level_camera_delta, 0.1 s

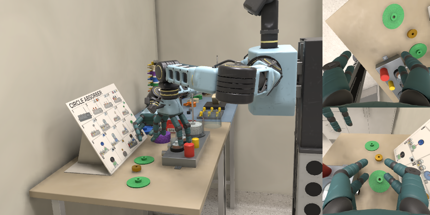R -82 404 1241, -20 53 -83, -97 0 23, 33, tips 18 -25 131, 19 25 131, -19 25 131, -19 -25 131. L 16 356 1068, 0 100 1, -67 0 74, 105, tips 19 60 131, 19 -61 131, -19 -60 131, -19 60 131. Base. Camera 506, -1 23 97, 100 5 0

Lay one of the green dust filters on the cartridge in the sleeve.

R488534489501500501499t500500500i500500500m500500500r500500500 L500500500500500500499t500500500i500500500m500500500r500500500 B500500500
